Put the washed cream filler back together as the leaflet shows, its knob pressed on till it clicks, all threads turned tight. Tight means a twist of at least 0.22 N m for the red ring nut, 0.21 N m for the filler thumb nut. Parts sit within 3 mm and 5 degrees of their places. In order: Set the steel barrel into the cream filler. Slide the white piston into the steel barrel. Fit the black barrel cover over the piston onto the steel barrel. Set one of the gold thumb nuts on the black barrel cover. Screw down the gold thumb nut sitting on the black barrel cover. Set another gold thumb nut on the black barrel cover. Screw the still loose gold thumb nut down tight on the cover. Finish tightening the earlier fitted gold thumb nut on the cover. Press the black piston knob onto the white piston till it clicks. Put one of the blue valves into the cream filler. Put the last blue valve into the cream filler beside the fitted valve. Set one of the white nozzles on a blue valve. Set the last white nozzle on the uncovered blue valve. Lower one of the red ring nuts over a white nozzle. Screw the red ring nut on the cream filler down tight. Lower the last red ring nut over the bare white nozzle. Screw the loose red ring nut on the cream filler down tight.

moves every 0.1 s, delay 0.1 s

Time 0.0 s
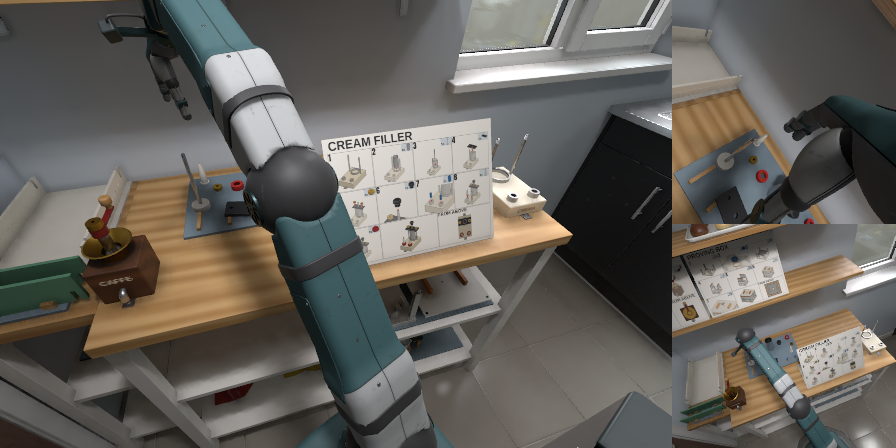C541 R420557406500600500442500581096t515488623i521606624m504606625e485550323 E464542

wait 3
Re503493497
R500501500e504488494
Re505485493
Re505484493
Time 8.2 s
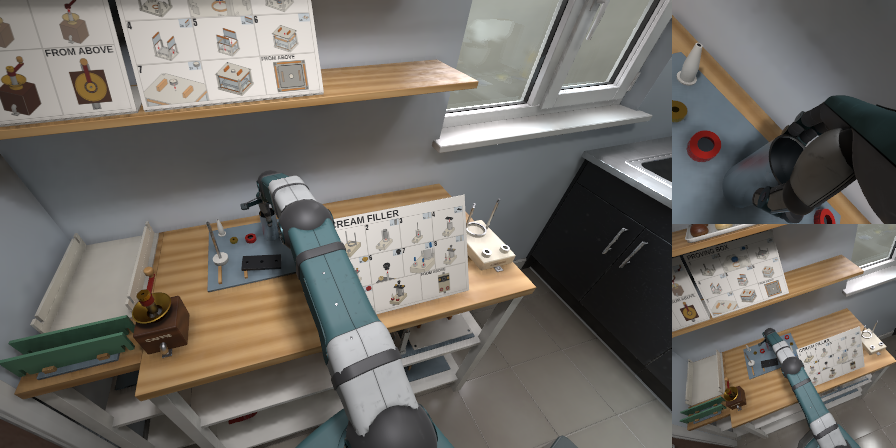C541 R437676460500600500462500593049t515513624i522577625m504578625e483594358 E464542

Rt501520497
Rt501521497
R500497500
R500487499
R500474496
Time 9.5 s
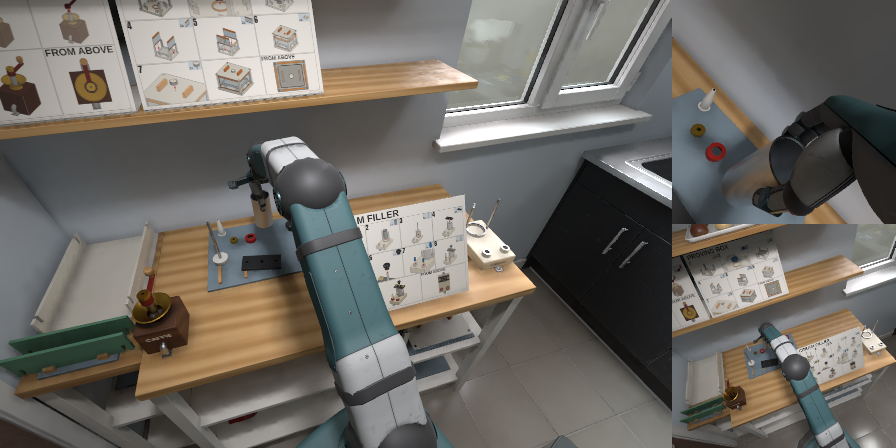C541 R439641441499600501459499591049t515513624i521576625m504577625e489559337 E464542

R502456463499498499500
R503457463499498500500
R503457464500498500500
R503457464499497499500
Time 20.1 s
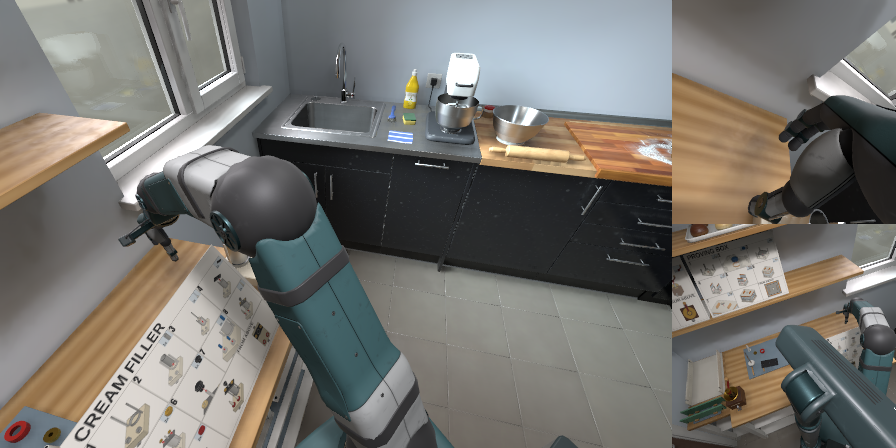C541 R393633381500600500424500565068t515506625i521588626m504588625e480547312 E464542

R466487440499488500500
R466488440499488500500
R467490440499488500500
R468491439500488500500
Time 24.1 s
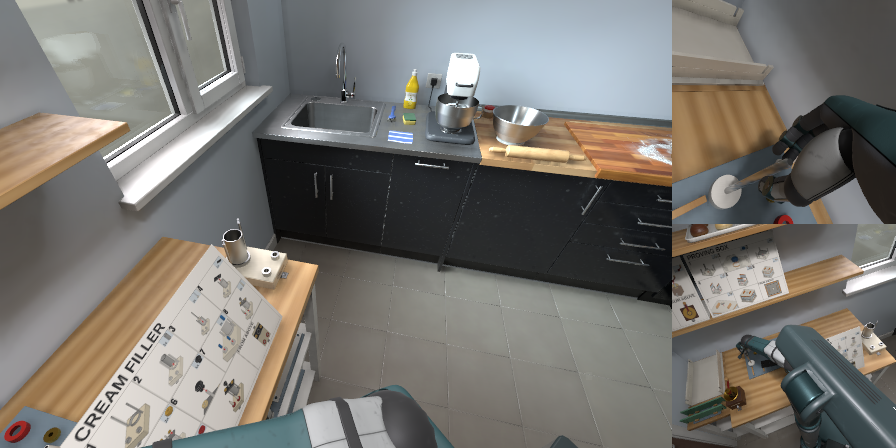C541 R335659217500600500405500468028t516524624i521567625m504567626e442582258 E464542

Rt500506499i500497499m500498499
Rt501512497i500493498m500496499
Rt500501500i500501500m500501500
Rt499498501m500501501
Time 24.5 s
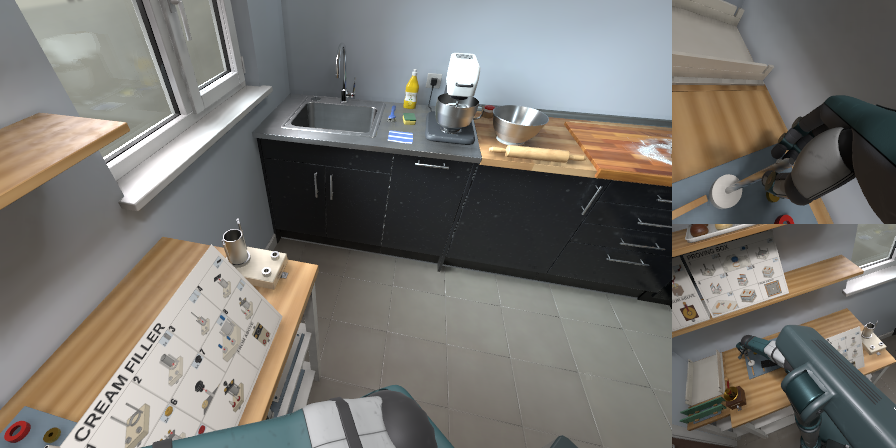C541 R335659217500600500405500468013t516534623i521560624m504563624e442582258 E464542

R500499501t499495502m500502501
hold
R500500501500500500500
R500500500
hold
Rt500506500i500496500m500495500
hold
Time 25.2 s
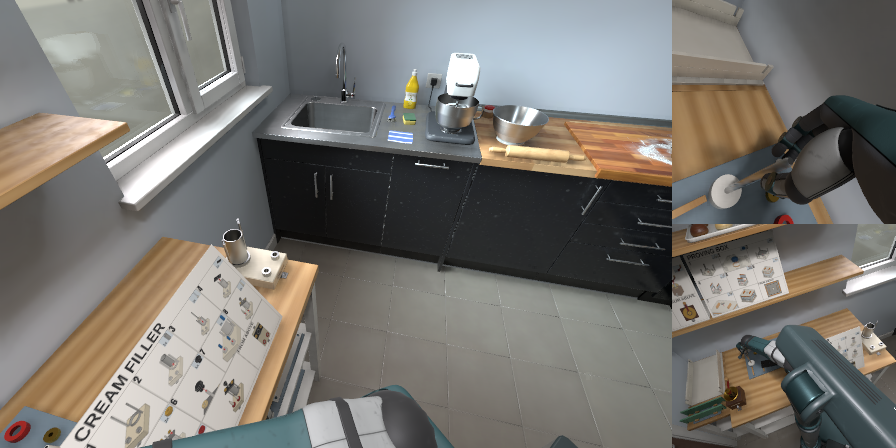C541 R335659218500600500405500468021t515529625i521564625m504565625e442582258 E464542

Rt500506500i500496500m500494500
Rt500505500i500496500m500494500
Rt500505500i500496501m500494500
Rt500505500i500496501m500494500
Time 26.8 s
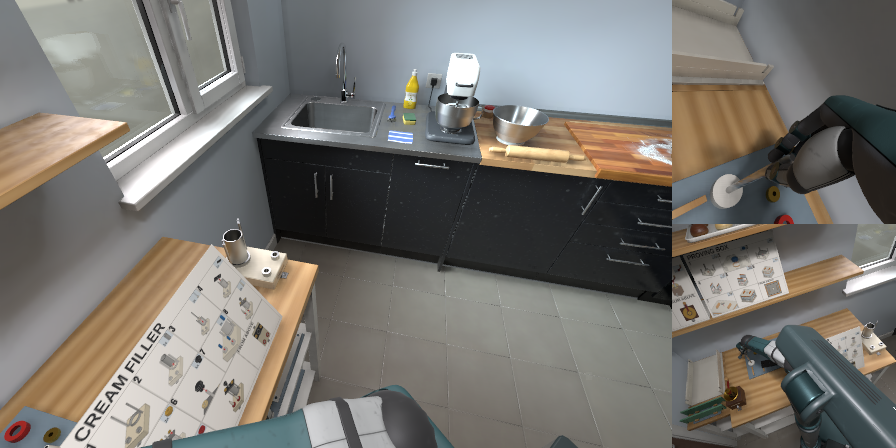C541 R335659218500600500405500468001t515539624i521556626m504553625e442582258 E464542

R507471505
R513465509
R521459515500501500500t502509497i499493497
R527456519500502500500t502510496i499492497m500497498
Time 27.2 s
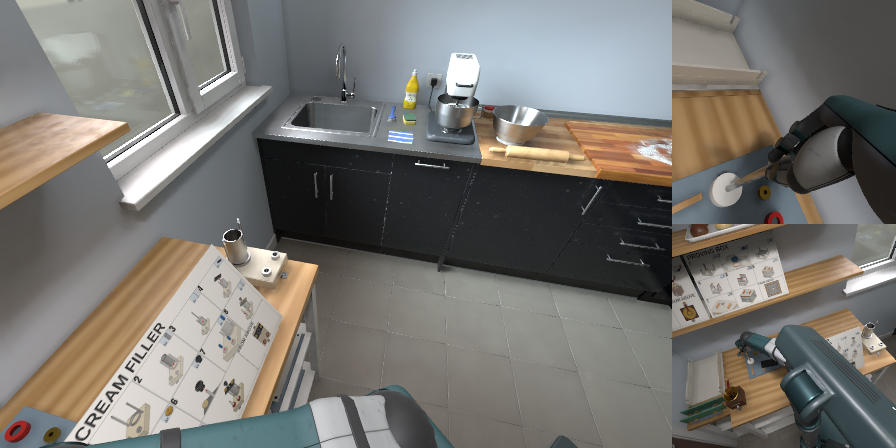C541 R338649219500600500405500468001t515539624i521556626m504553625e446574259 E464542

R532453523
R535452524500502499500
R537453525500502499500
R538453526500502499500
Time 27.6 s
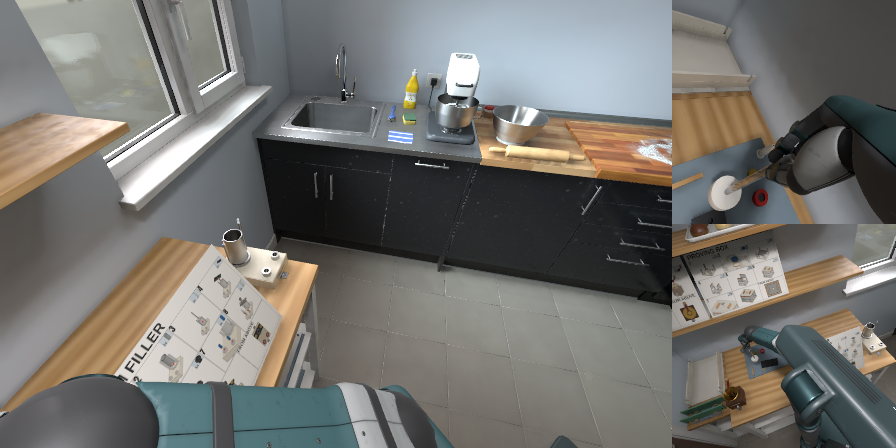C541 R350630228499600500404499470000t515540624i521556626m504553625e459556265 E464542

R538454527500503499500
R537454527500503499500
R538455527501503499500
R538455526501502499500
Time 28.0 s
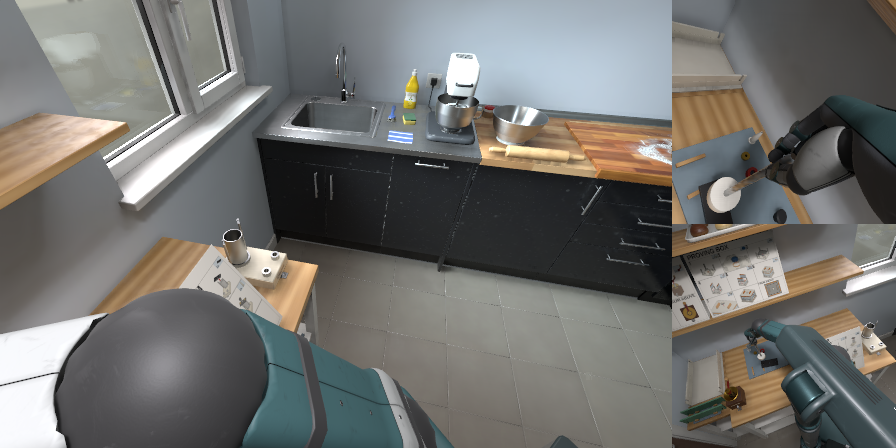C541 R366611238499600499403499474000t515540624i521556626m504553625e477543272 E464542

R535457525501503499500
R531461522500503499500
R526468519500503499500
R521474516
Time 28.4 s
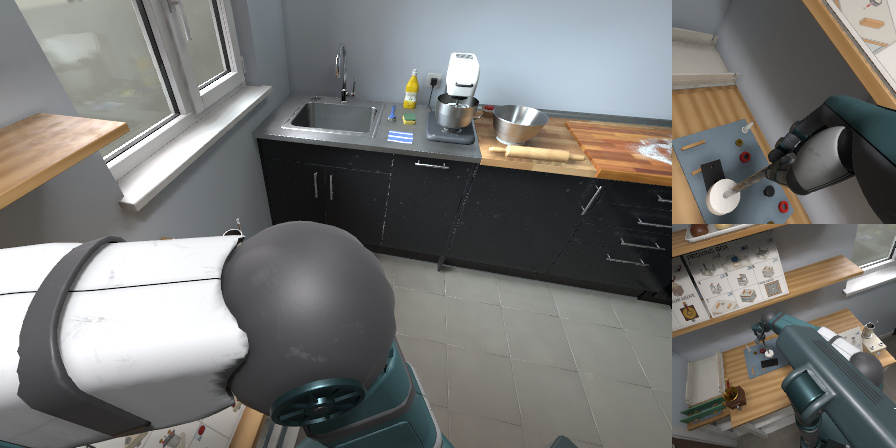C541 R380594248499600500402499478000t515540624i521556626m504553625e494536278 E464542

R515480512501501499500
R511486508500501499500
R505493505
hold
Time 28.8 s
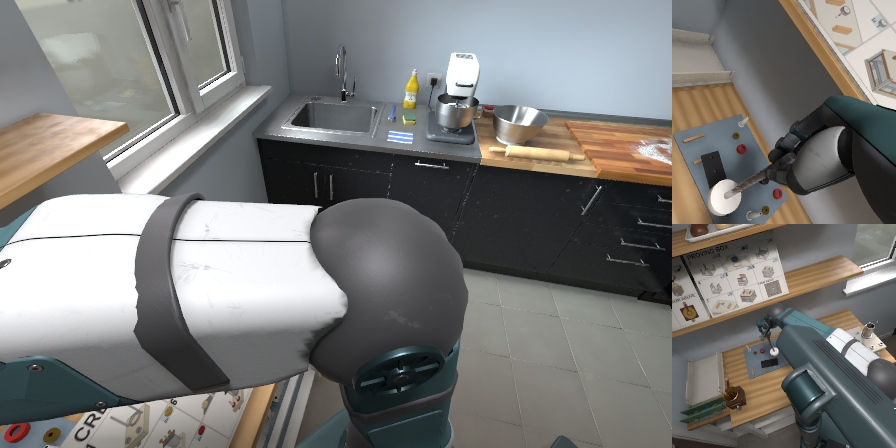C541 R387586253500600500402500480000t515540624i521556626m504553625e502534280 E464542

R500499501
hold
B500500499
B500500495
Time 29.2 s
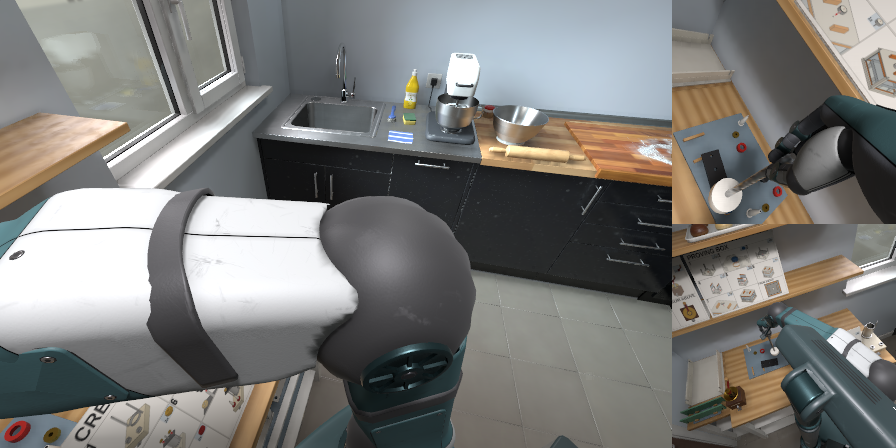C541 R388585254500600500402500481000t515540624i521556626m504553625e503534280 E464542

B500500487
B499500476
R500500501500500500500 B499500466
B498500457
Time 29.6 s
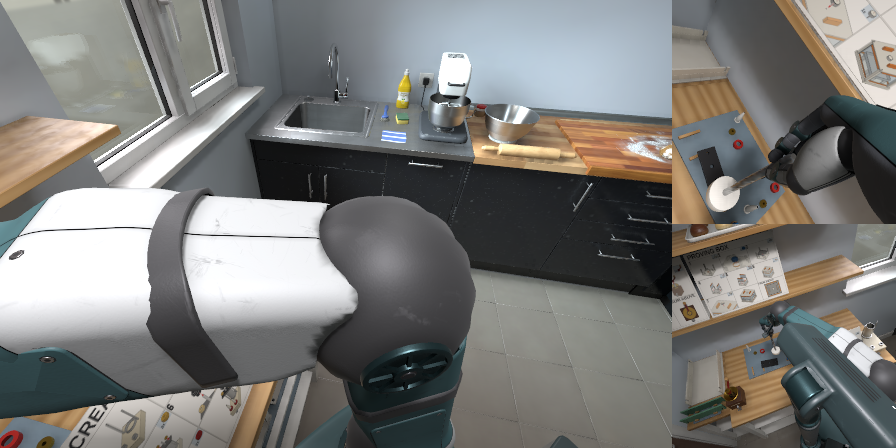C541 R388585254500600500402500481000t515540624i521556626m504553625e502534280 E464542

R500500501 B498500448
B498500440
R501499501 B498500434
B497500428
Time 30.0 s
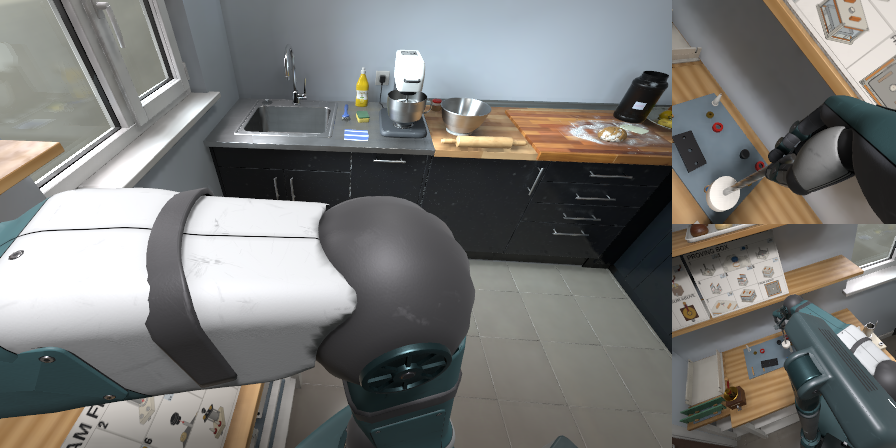C541 R388585254500600500402500481000t515540624i521556626m504553625e502534280 E464542

R500499501t500509498i499491497m501498500 B497500423
B497500419
B497500416
Rt501510497 B497500415
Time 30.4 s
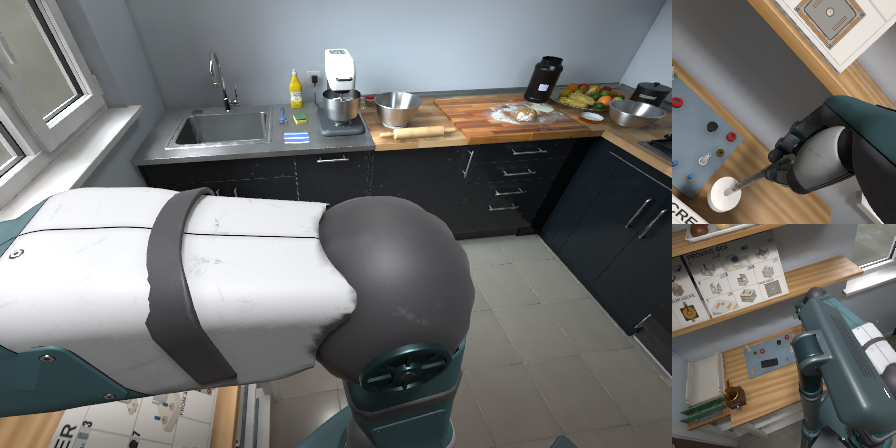C541 R388585254500600500402500481000t515539624i521556626m504553625e502534280 E464542

B497500415
B497500416
B497500417
B498500422
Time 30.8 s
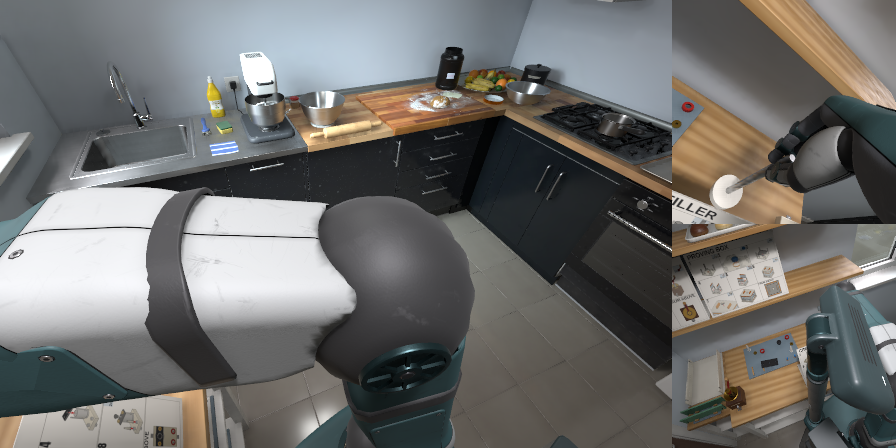C541 R388585254500600500402500481000t515539625i521555626m504553626e502534280 E464542

B498500427
B498500433
B498500440
B498500447
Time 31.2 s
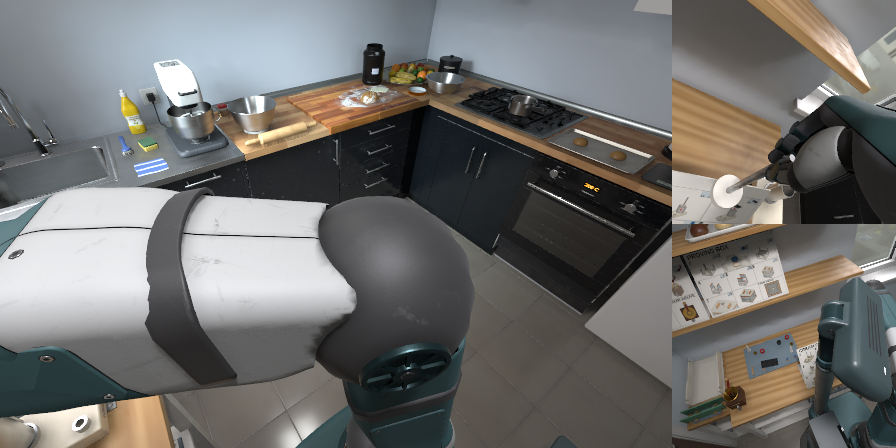C541 R388585254500600500402500481000t515539625i521555626m504553626e502534280 E464542

B498500455
B498500464
R501499499t502511496m500497498 B499500474
B500500484
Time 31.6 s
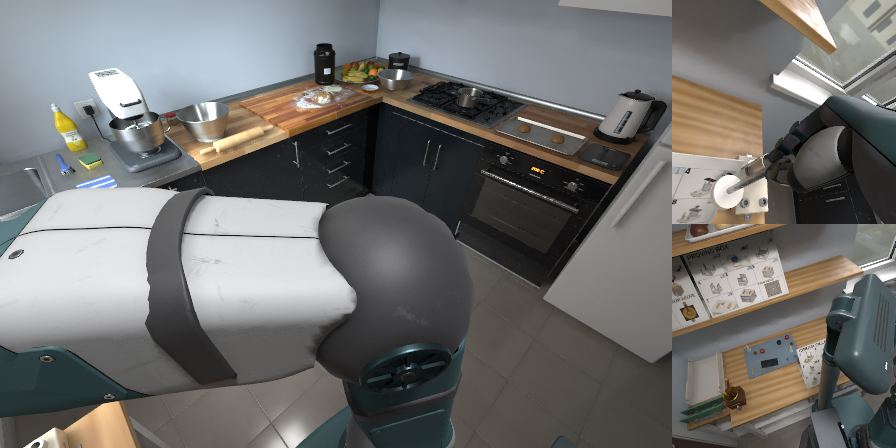C541 R388585254500600500402500481000t515539625i521555626m504553626e502534280 E464542

R500500499
hold
hold
hold
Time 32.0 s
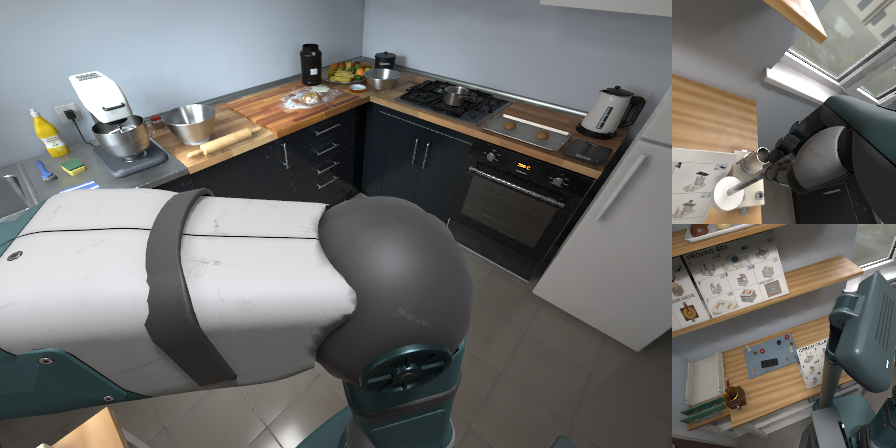C541 R388585253500600500402500481000t515539624i521556626m504553625e502534280 E464542

hold
R492502502500501500500
R482504503
R472508505500502500500
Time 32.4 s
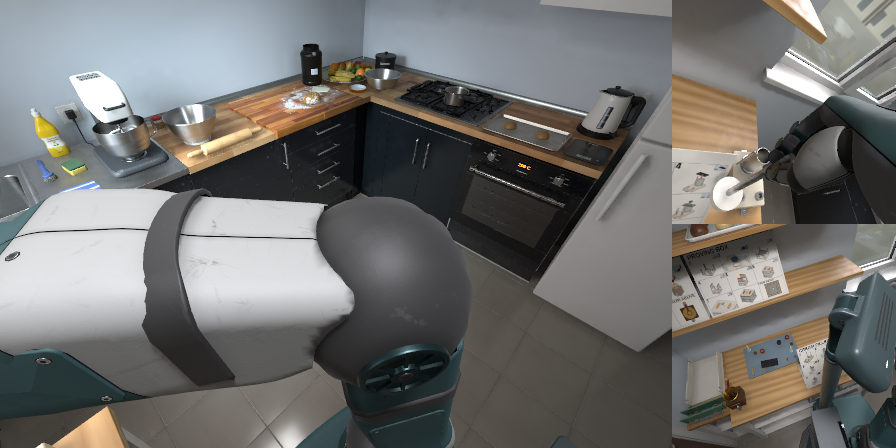C541 R387585254500600500402500481000t515539624i521556626m504553625e501535280 E464542

R465511506500503500500
R460515508500503500500
R456519509500503501500
R454523509500503501500
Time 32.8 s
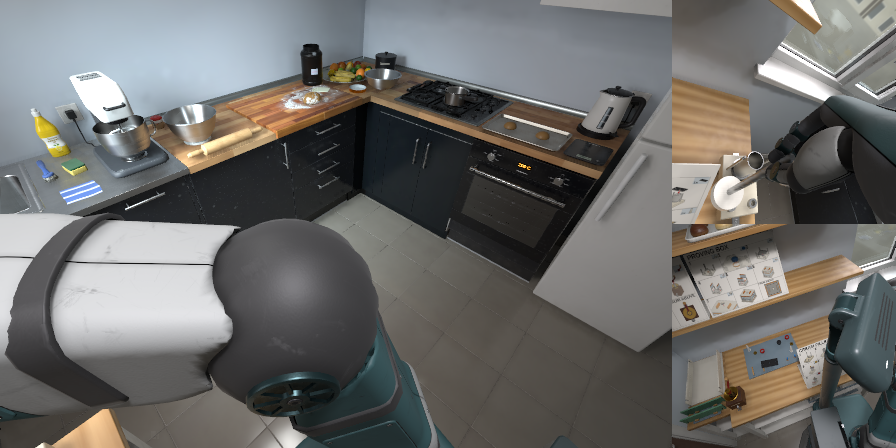C541 R373590256501600500401501484000t515539624i521556626m504553625e488538278 E464542

R454525509
R455527509500502501500
R457528509500502501500
R459529508500502501500
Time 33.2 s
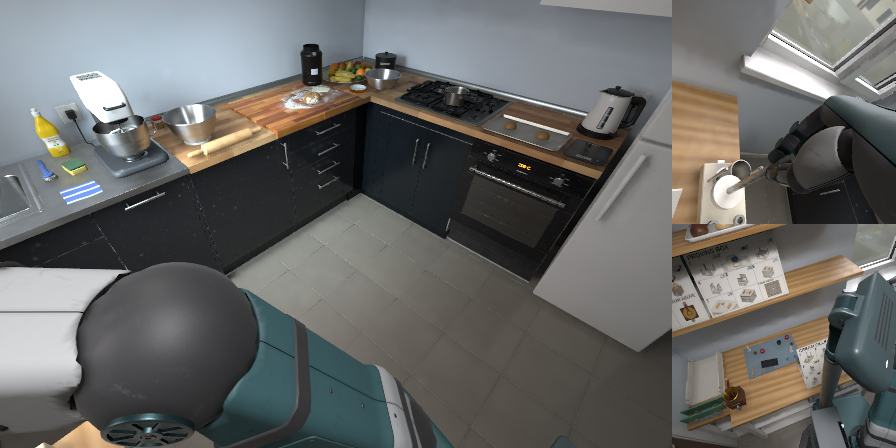C541 R354600259501600500401501488000t515539624i521556626m504553625e470546277 E464542

R462529507500502501500
R467527507
R473523506500501501500
R481516504500501501500
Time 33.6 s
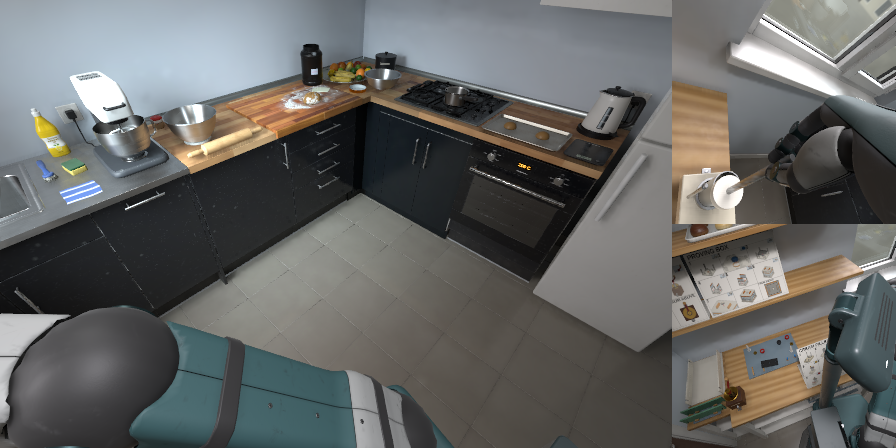C541 R338612262501600500400501490000t515539624i521556626m504553625e455558277 E464542

R488511503
R494506502
hold
R500499500
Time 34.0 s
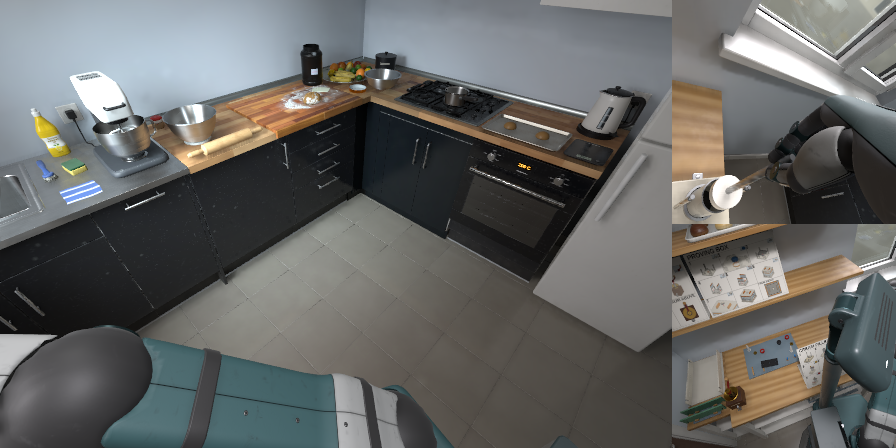C541 R332618264500600500400500491000t515539624i521556626m504553625e449564277 E464542

hold
hold
R501503500
R501506499
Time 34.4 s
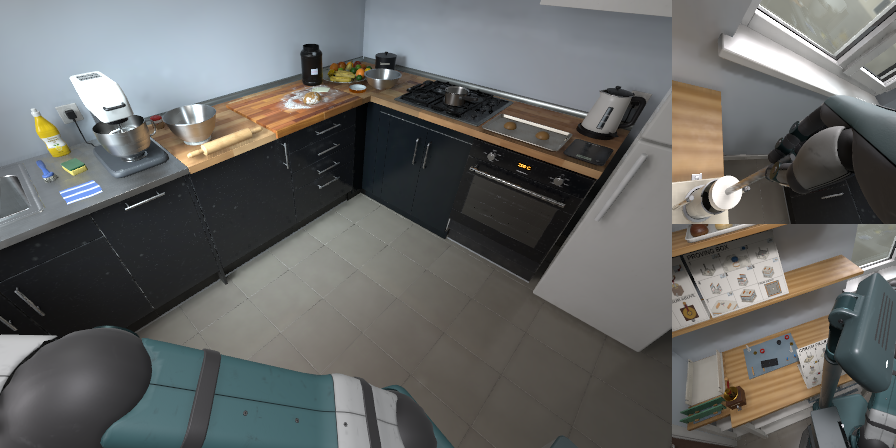C541 R332618263500600500400500491000t515539624i521556626m504553625e449564277 E464542

R500507499
R500507499
R501507500
R501507500
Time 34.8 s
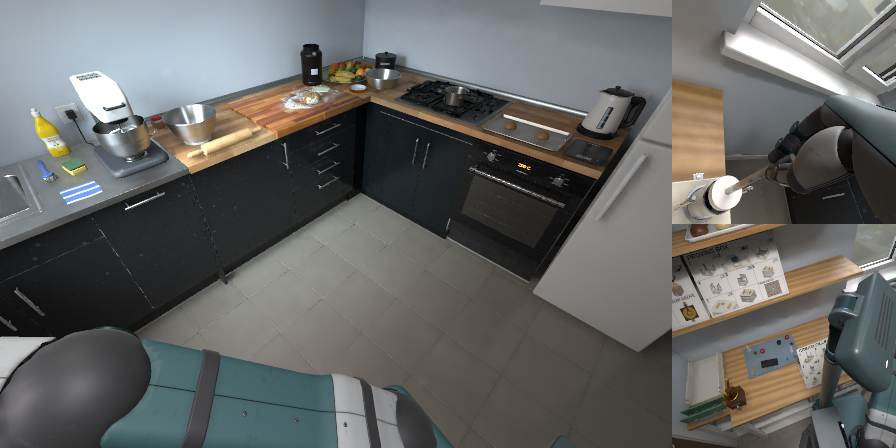C541 R332621263500600500400500491000t515539624i521556626m504553625e449565277 E464542

hold
hold
hold
hold
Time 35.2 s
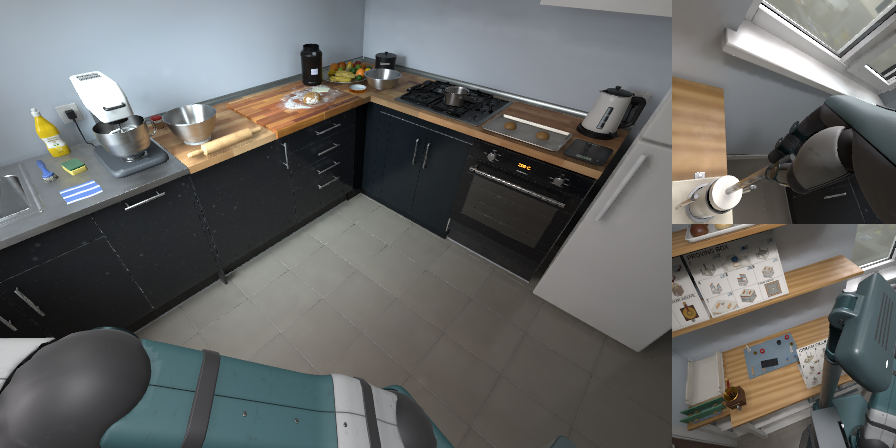C541 R332623263500600500400500491000t515539624i521556626m504553625e449565277 E464542

hold
R501500500
R501501501
R501502501
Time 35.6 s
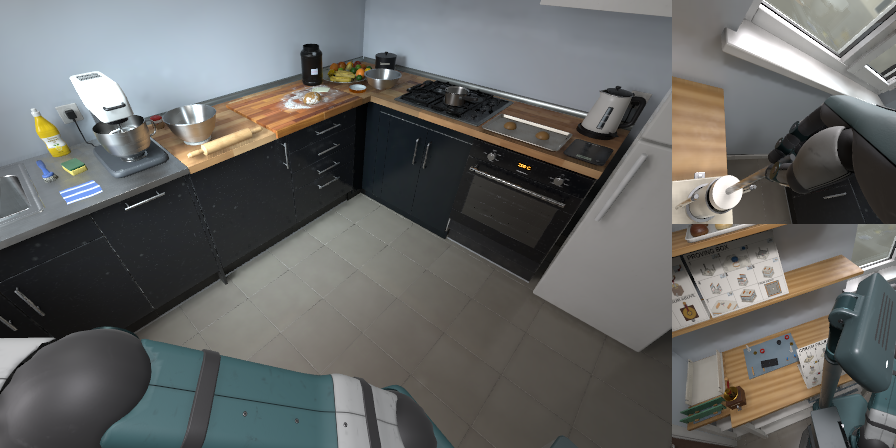C541 R332623263500600500400500491000t515539624i521556626m504553625e449565277 E464542

R501502501
R501503501
R500504500
R500503500
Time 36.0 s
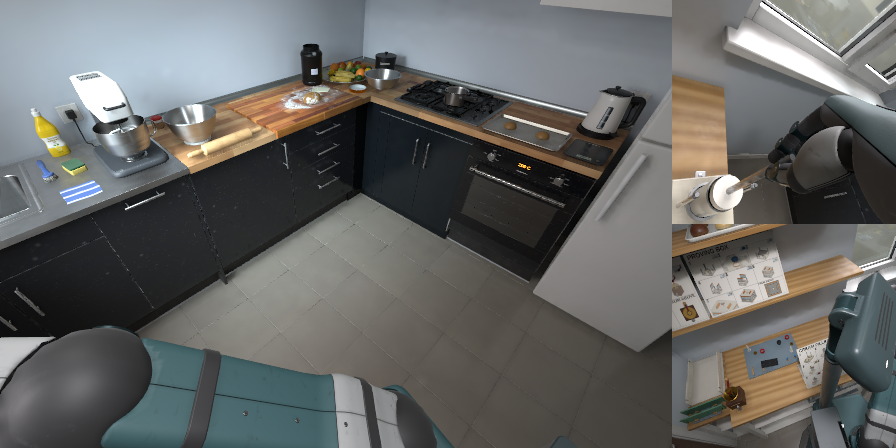C541 R332624263500600500400500491000t515539624i521556626m504553625e449564277 E464542

hold
hold
hold
Rm500498499
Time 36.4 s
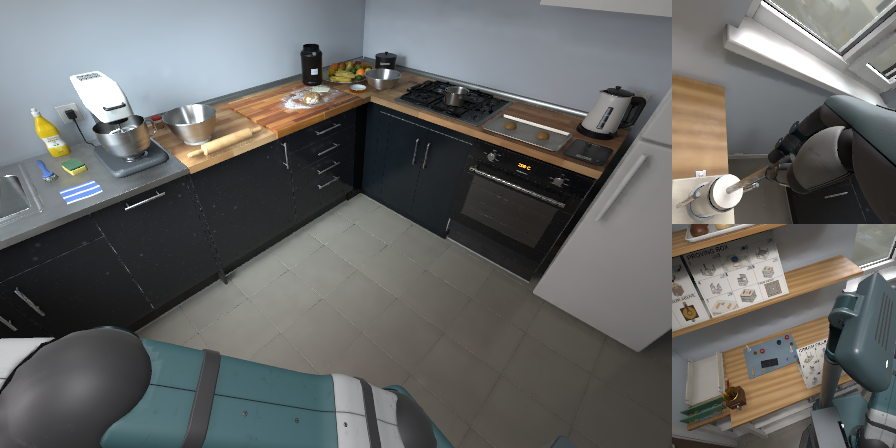C541 R332625263500600500400500491000t515539624i521556626m504553625e449565277 E464542

R500501500
R501508501
R501517501
R501523501
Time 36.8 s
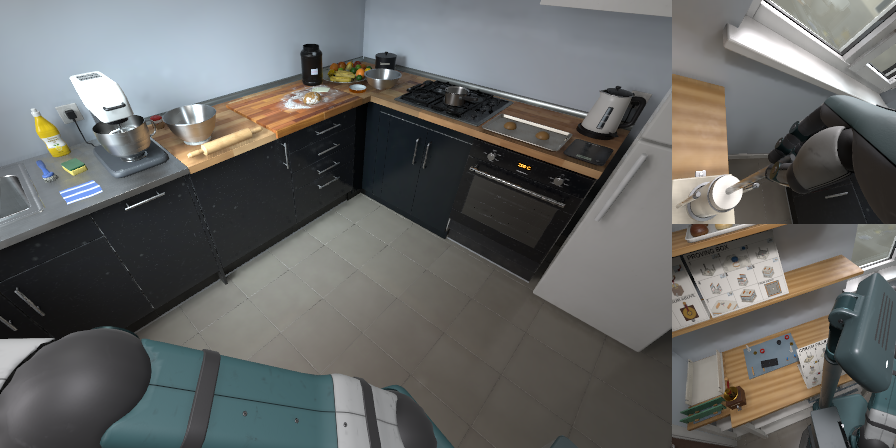C541 R332626263500600500400500491000t515540624i521556626m504553625e449565277 E464542

R501525501
R501529501
R500532501
R500534500
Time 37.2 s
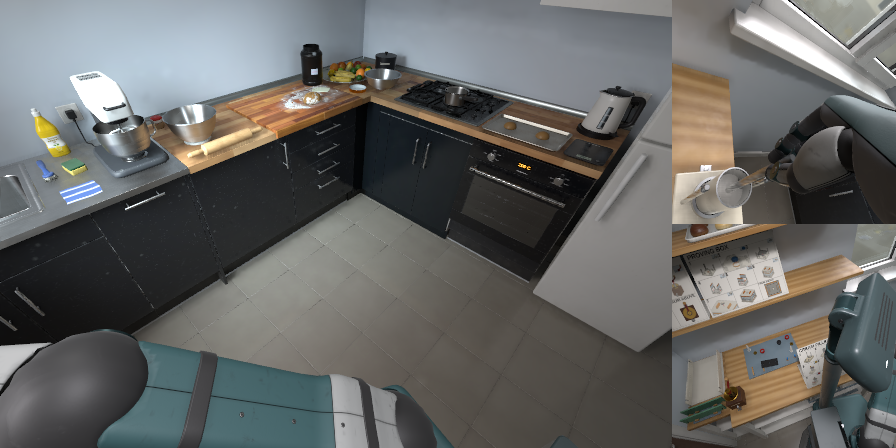C541 R333637264500600500400500491000t515540624i521556626m504553625e448566277 E464542

R500532500
R501524500
R501516501
R500507501
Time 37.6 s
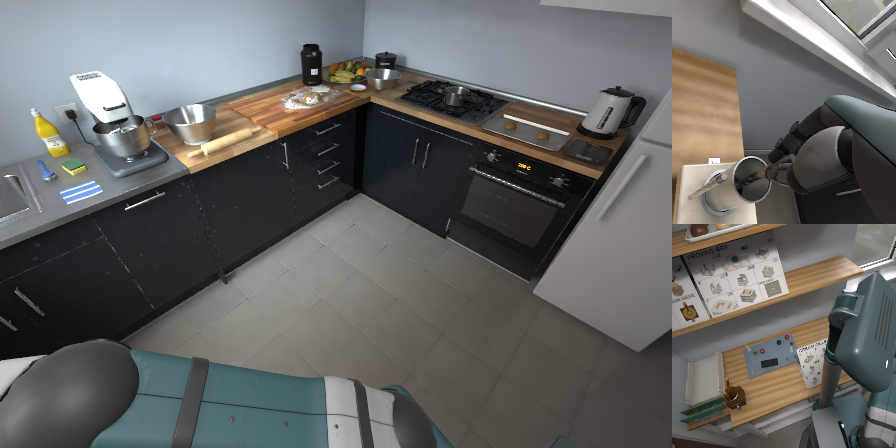C541 R333650264500600500400500491000t515540624i521556626m504553625e445570277 E464542

R500502500
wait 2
E501500
E512501
E534504
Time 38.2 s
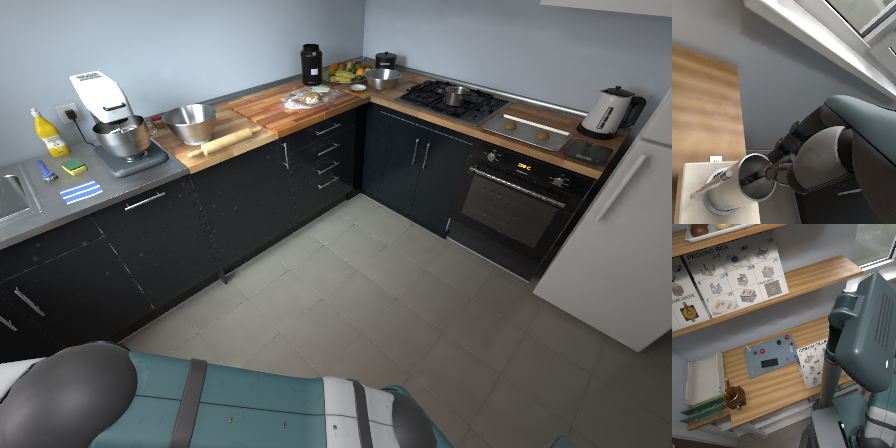C541 R332652264500600500400500491000t515540624i521556626m504553625e444570277 E464542

E562507
E592511
E619514
E642517
